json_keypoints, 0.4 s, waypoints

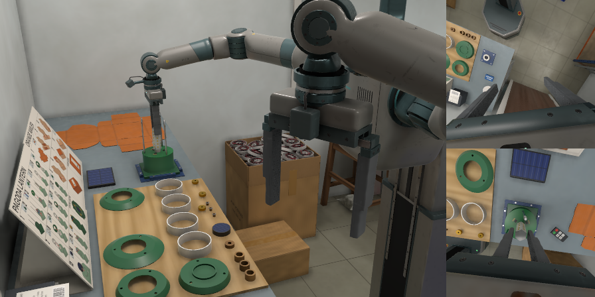R 564 -683 173, -1 0 -100, 5 -100 0, 38. L 478 476 438, 0 0 -100, -54 84 0, 128. Base. Camera 748 1001 770, -24 -90 -38, -96 27 -2
{"right": {"points": [564.5, -683.3, 293.3, 562.3, -654.7, 173.3, 565.2, -712.2, 173.4]}, "left": {"points": [477.7, 476.5, 558.2, 437.8, 538.5, 438.0, 518.5, 414.4, 438.4]}, "base": [0.0, 0.0, 0.000]}

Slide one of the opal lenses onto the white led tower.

{"right": {"points": [564.3, -673.0, 377.2, 562.1, -644.2, 257.2, 565.0, -701.8, 257.2]}, "left": {"points": [477.6, 476.8, 558.2, 437.8, 538.6, 437.9, 518.4, 414.5, 438.4]}, "base": [0.0, 0.1, 0.000]}
